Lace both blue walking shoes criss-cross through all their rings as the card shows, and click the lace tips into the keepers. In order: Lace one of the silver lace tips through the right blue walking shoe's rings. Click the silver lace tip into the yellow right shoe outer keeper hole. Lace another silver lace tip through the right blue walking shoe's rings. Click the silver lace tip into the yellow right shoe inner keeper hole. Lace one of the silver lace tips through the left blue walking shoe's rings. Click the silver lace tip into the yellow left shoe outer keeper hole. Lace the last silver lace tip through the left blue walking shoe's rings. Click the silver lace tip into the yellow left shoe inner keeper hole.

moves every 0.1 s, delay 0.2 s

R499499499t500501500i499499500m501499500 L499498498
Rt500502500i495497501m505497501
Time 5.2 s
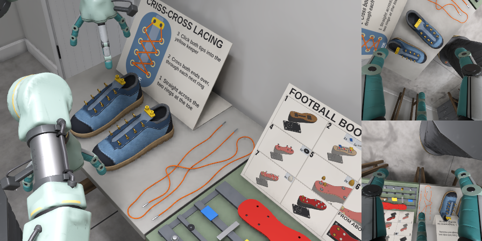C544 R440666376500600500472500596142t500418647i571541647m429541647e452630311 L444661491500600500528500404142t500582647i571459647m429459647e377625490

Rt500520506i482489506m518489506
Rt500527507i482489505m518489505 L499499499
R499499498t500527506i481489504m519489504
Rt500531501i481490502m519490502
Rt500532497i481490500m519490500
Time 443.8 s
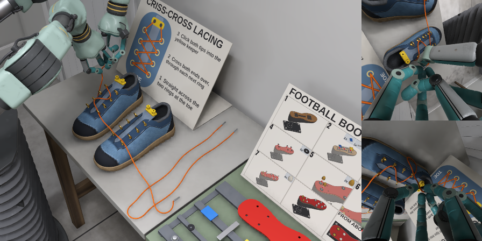C544 R435701522523593529557463574013t500483647i512507646m488507646e416636436 L439700527477592468446460426010t500472600i505498644m495498644e385654563

Ri490494496m509495496
hold
hold
Ri491495496m511494495
Ri487494493m513494494
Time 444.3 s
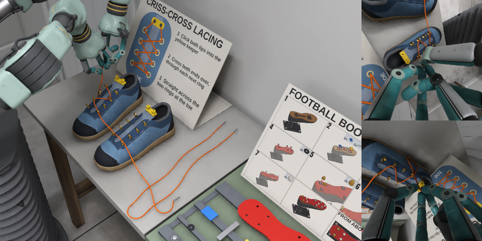C544 R435701522524593529557463574007t500483646i508504645m492504645e416636436 L439700527477592468446460426010t500472600i505498644m495498644e385654563

Ri486495492m514495493
Ri483496490m516495491 L499498499
Ri482497489m518496489
Ri481498489m518497489
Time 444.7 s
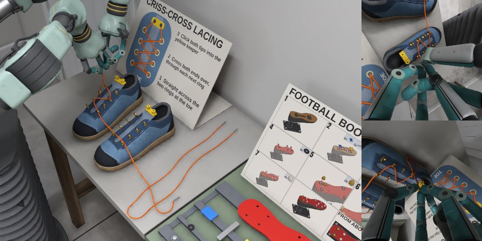C544 R436701523524593529557463574004t500483646i506501645m493502645e416636436 L439700527476592468446460426010t500472600i505498644m495498644e385654563

hold
hold
hold
Ri509505501m492504499
Ri508504500m492504500
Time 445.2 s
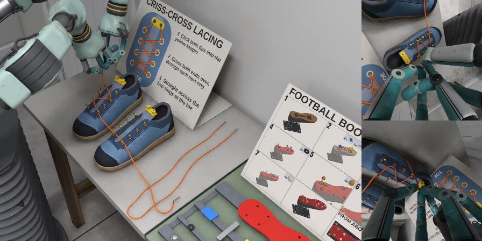C544 R435701523524593529557463574004t500483646i505502644m494503645e416636436 L439700527477592468446460426010t500472600i505498644m495498644e385654563

Rm492504499
Ri506503501m496502501
Ri501502502m501501501
Ri499501502m502500502
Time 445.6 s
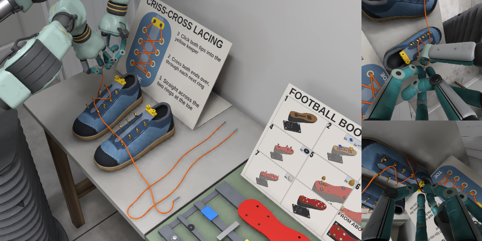C544 R435701522523593529557463574013t500483646i512505644m487506644e416636436 L439700527477592468446460426010t500472600i505498644m495498644e385654563

hold
Rm502500501
Ri499500500
Rm501500500
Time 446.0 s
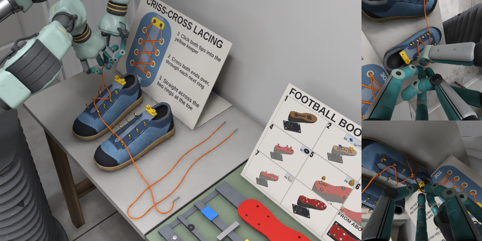C544 R435701522523593529557463574015t500483647i513507646m487507646e416636436 L439700527477592468446460426010t500472600i505498644m495498644e385654563

hold
hold
hold
hold
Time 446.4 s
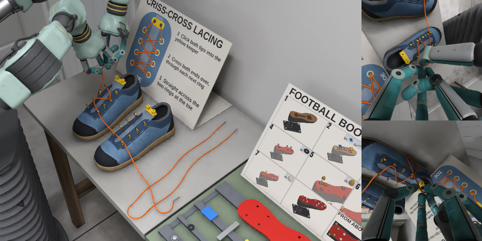C544 R435701522523593529557463574014t500483647i512507646m488507647e416636436 L439700527477592468446460426010t500472601i505498644m495498644e385654563

R499498498
hold
R499497498
hold
R499498499
hold
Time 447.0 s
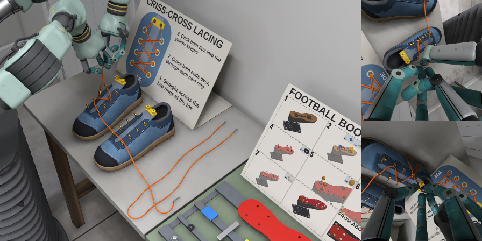C544 R435701522523593529557463574014t500483647i512507646m488507647e416636436 L439700527477592468446460426010t500472600i505498644m495498644e385654563

hold
Ri490494496m509494496
hold
hold
Ri491496496m509495496
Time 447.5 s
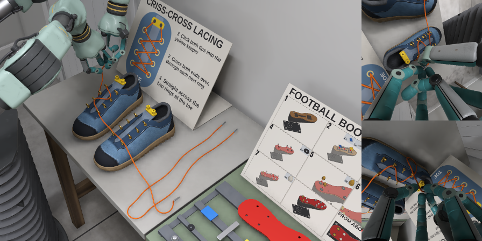C544 R435701522523593529557463574011t500483647i510506646m490506646e416636436 L439700527477592468446460426010t500472601i505498644m495498644e385654563

Ri487495493m513494493
Ri485495492m515495492
Ri484496490m516495490
Ri483496489m518496489
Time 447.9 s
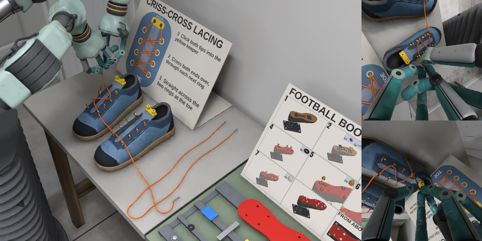C544 R435701522524593529557463574005t500483646i507502645m493503645e416636436 L439700527476592468446460426010t500472600i505498644m495498644e385654563

Ri482497488m518498488
Ri485498490m517498489
Ri493499496m509500495
Ri495500498m505500498
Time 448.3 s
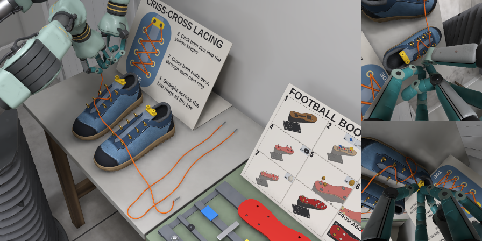C544 R435701522524593529557463574002t500483646i505501644m495501644e416636436 L439700527477592468446460426010t500472600i505498644m495498644e385654563

Ri496500498m503500498
Rm503500498
Ri495499497m505499498 Li496502497m506502497
Ri509505501m491505501 Li494503496m508502495
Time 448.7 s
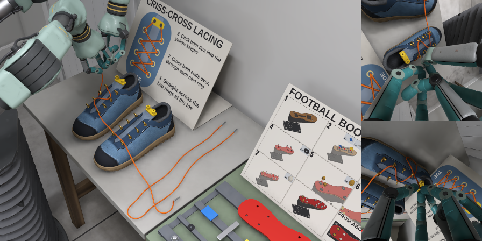C544 R435701522523593529557463574003t500483646i506502645m495502644e416636436 L439700527477592468446460426010t500472600i505498644m495498644e385654563

Li492504495m511503494
Ri509505501m492505500 Lt500500501i489504493m513504492
Ri504502501m496503501 Lt500499502i486504492m515503491
Ri500500501m500501502 Li484503490m517502489
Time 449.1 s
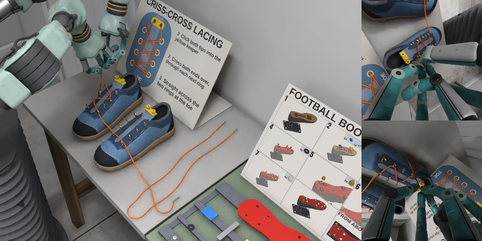C544 R435701522523593529557463574011t500483646i511505645m490505644e416636436 L439700527477592468446460426010t500472600i505499644m495499644e385654563

Ri498499501m502500502
Ri497499501
hold
hold
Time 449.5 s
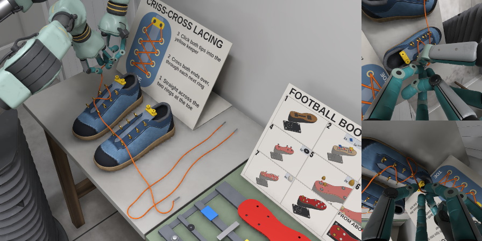C544 R435701522523593529557463574017t500483646i514507646m486508646e416636436 L439700527477592468446460426010t500471602i505500644m495500644e385654563

hold
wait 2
R499498499499500500500
R499497499499500501500
R499496499498500502500
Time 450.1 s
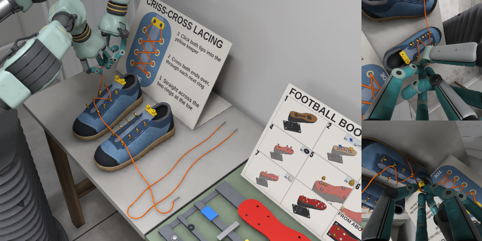C544 R435701522523593529557463574014t500483647i512506647m488507646e416636436 L439700527477592468446460426010t500471602i505500644m495500644e385654563

R499495498497500502500
R499495498497500502500
R499495498
R499497499499500501500
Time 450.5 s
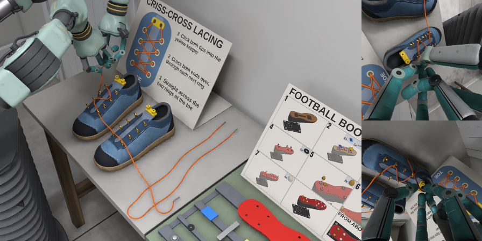C544 R435700522522594526557466575013t500483647i512506646m488507646e415636437 L439700527477592468446460426010t500471602i505500644m495500644e385654563

hold
hold
hold
Ri491495496m510494496
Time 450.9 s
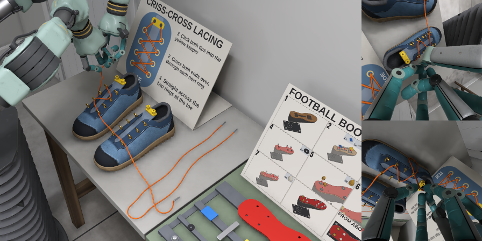C544 R435700522520595525558468575013t500483647i512506646m488507646e415636438 L439700527477592468446460426010t500471602i505500644m495500644e385654563

hold
Ri492496497
hold
hold
Rm504499498
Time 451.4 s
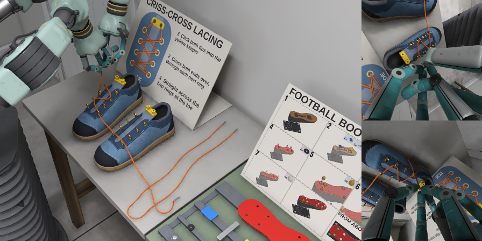C544 R435700522520595525558468575005t500483646i506502644m494503644e415636438 L439700527477592468446460426010t500471602i505500644m495500644e385654563

Lt500501498i496499499m504499499
Li493498498m506498498
Li490497496m508497496
Li488498494m511498494
Lt500500501i486500492m513500492
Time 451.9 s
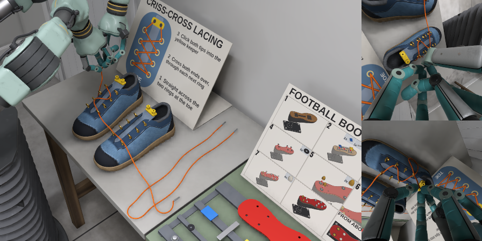C544 R435700522520595525558468575004t500483646i506502645m494502645e415636438 L439700527477592468446460426010t500472601i505499644m495498644e385654563

Lt500499502i485502490m516503490
hold
hold
Ri506505502m495504502
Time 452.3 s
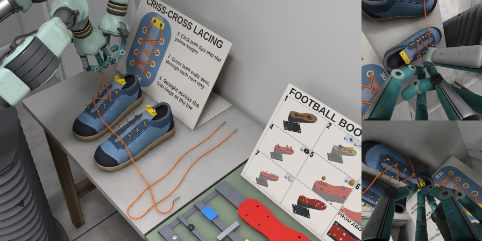C544 R435700522520595525558468575004t500483646i506502645m493502645e415636438 L439700527477592468446460426011t500472602i505496644m494496645e385654563

hold
hold
hold
hold
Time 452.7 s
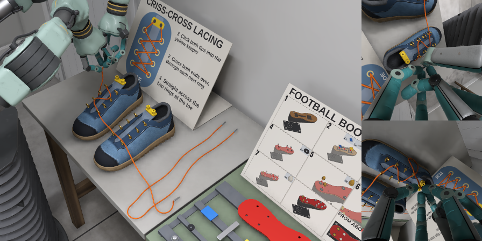C544 R435700522520595525558468575010t500483646i510505646m491505646e415636438 L439700527477592468446460426012t500471602i505496644m495496644e385654563

hold
hold
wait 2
R499496498
R498492497502499499500
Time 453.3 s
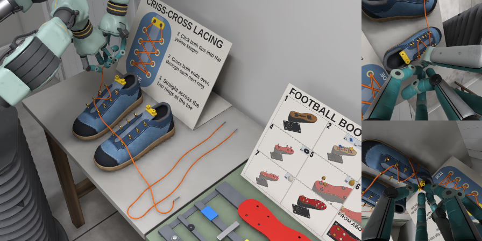C544 R435700522520595525558468575013t500483646i512507647m489506646e415636438 L439700527477592468446460426012t500471602i505496644m495496644e385654563

R498487496503498498500
R498484496504498498500
R498485496504498498500
R499488497504498498500
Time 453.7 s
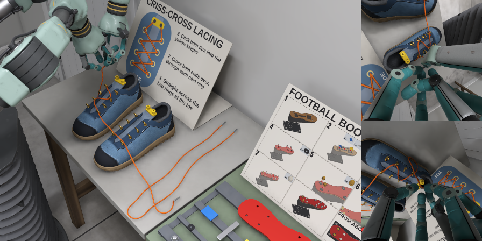C544 R435697522521594527556466575013t500483646i512507647m489506646e415635436 L439700527477592468446460426012t500471602i505496644m495496644e385654563

R499492498
R499495498
hold
hold
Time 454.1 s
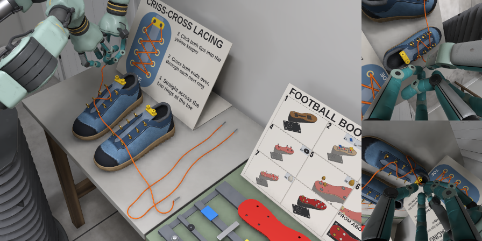C544 R435694521523592531554462575013t500483646i512507647m489506646e415633433 L439700527477592468446460426012t500471602i505496644m495496644e385654563

hold
hold
R500502500499501501500
R500506501
R501511502498502501500
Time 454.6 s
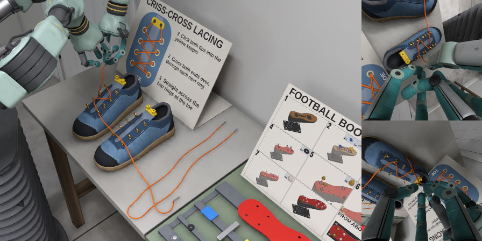C544 R435694521523592531554462575013t500483646i512507647m489506646e415633433 L439700527477592468446460426012t500471602i505496644m495496644e385654563

R501514503497502501500
R501513502
R500511501
R500507500
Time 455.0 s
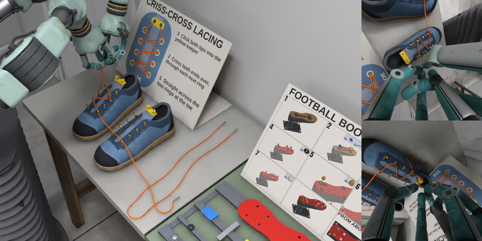C544 R435697522522593528556464575013t500483646i512507647m489506646e415634435 L439700527477592468446460426012t500471602i505496644m495496644e385654563

R500504499
hold
hold
hold
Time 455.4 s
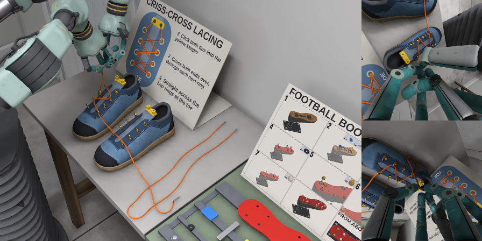C544 R436700523522594527557465575013t500483646i512507647m489506646e416636437 L439700527477592468446460426012t500471602i505496644m495496644e385654563

Ri492495497m509495496
Ri490494496
hold
hold
Ri493497496m507498497
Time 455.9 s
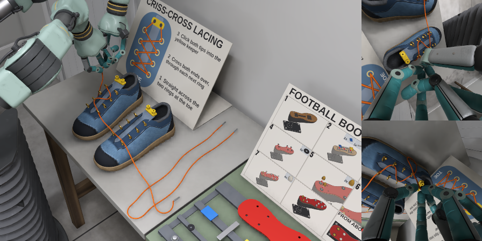C544 R436700523522594527556465575005t500483646i507503645m494503644e416636437 L439700527477592468446460426012t500471602i505496644m495496644e385654563

Ri489496494m510497495
Ri486495492m513496494
Ri484495490m515497492
Ri483495489m517497491
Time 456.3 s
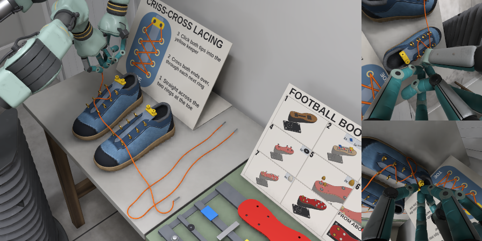C544 R436700523522594527556465575004t500483646i507502645m494502644e416636437 L439700527477592468446460426012t500471602i505496644m495496644e385654563

Ri482496489m518498489
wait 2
Lt500501499i509495501m491495501
Li508495500m492495500
Lt500501500i508495500m492496500
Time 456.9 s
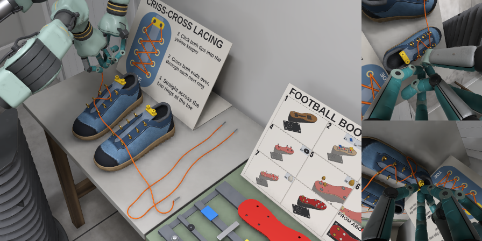C544 R436700523522594527556465575003t500483646i507502645m495501645e416636437 L439700527477592468446460426012t500471602i505497644m495497644e385654563

Lt500500501i506497502m494497502
Li501500502m499500502
Li499501502m501501502
Lt500500498
